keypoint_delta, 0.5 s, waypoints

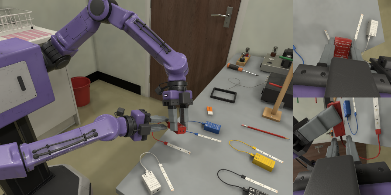R 61 464 554, 86 26 43, -13 94 -30, 20. L 113 452 518, 5 82 -58, -86 -26 -43, 34. Camera 558, 0 54 84, 100 -1 0

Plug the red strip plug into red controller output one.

R513504507502500498502500498 L499500500532510516473492487
